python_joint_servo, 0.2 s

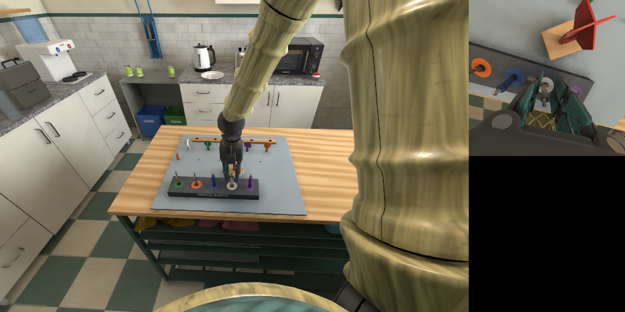R joints 147 8 5 123 -22 -27 45, 610 -222 94, -1 0 -100, -42 -91 0, 25. Torso joints 678. Base. Head -23 41. Camera 128 -33 635, 70 -29 -66, -38 -92 0
arm.servo_j([2.572, 0.144, 0.089, 2.149, -0.380, -0.466, 0.779])
arm.gripper.move(0.025)
torso.move(0.678)
base.move(0.000, 0.000, 0.000)
head.move(-0.393, 0.716)

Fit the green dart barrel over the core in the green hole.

arm.servo_j([2.603, 0.150, 0.093, 2.150, -0.373, -0.497, 0.772])
